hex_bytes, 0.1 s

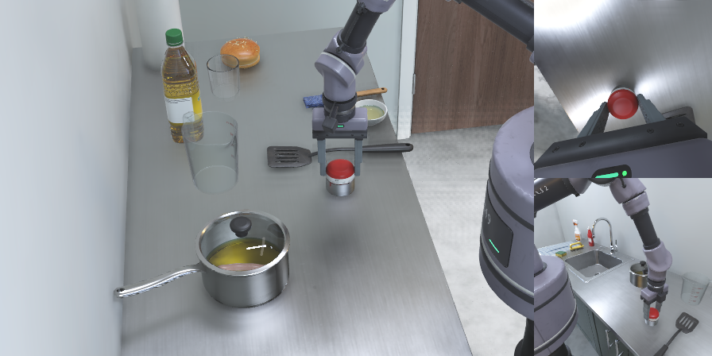R 86 1200 1470, 0 100 0, -100 0 7, 61. Camera 1254, -4 64 77, 100 6 0

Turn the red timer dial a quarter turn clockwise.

80080080080080080089B
